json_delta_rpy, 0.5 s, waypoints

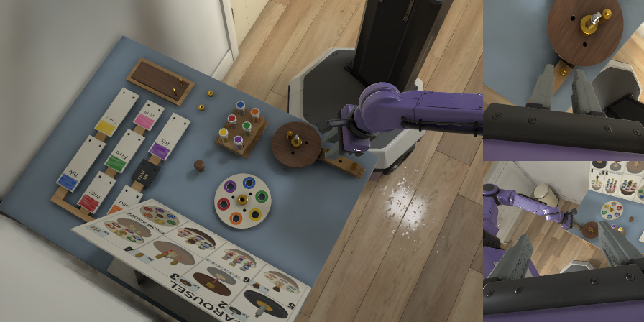R 356 -66 583, 24 75 -61, 83 -49 -27, 94. L 408 209 64, 28 -25 -93, -67 -74 0, 28. Camera 775 455 1137, -17 -31 -93, -75 66 -9

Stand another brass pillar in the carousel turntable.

{"right": {"position": {"x": 0.5, "y": 0.1, "z": -0.3}}, "left": {"position": {"x": 0.4, "y": 0.1, "z": -29.5}, "rotation": {"roll": 0.0, "pitch": 0.0, "yaw": -0.1}}}
